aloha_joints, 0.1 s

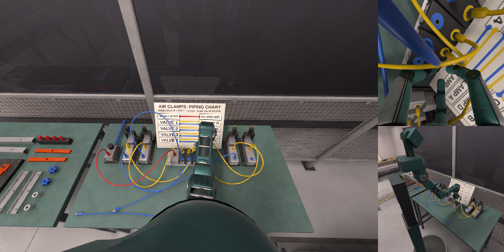R joints -4 28 70 -2 -112 -8, 566 40 88, 41 8 -91, 89 19 42, 27, tips 0 -21 153, 18 11 154, -21 12 154. Torso joints 829. Base. Head 13 51. Camera 105 16 868, 61 14 -78, 22 -97 0
[-0.075, 0.487, 1.214, -0.041, -1.963, -0.144, 0.18, 0.000, -0.021, 0.153, 0.018, 0.011, 0.154, -0.021, 0.012, 0.154, 0.829, 0.000, 0.000, 0.000, 0.225, 0.889]

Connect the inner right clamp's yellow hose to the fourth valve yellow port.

[-0.076, 0.488, 1.213, -0.041, -1.962, -0.143, 0.18, 0.000, -0.020, 0.153, 0.020, 0.011, 0.154, -0.020, 0.011, 0.153, 0.829, 0.000, 0.000, 0.000, 0.227, 0.889]
